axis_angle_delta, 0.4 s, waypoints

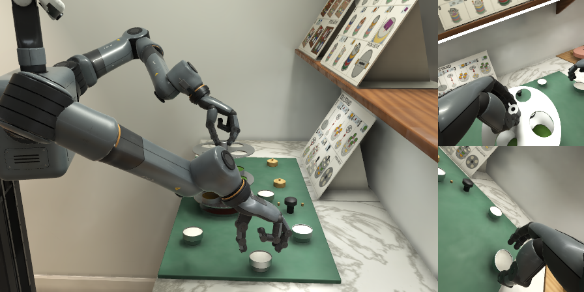R 565 -351 72, 0 0 -100, 100 0 0, 59, tips 17 9 124, 27 84 125, 6 85 125, -13 40 66. L 539 -25 213, -1 -33 -95, -99 12 -4, 14, tips 17 -30 123, 25 -63 125, 6 -59 124, -14 -42 57. Base. Camera 344 -1139 561, 15 94 -31, 99 -16 0

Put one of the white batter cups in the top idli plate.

right position: 0.0 0.0 0.0; gripper: 5.9; thumb: 0.0 0.0 0.0; index: 0.0 0.0 0.0; middle: 0.0 0.0 0.0; ring: 0.0 0.0 0.0
left position: 0.0 0.0 -0.5; rotation: -0.72 0.42 0.55 0.1; gripper: 0.1; thumb: 0.3 -1.9 -0.6; index: -0.1 1.2 -0.4; middle: 0.0 0.7 -0.3; ring: 0.0 0.0 0.0
base: 0.0 0.0 0.0
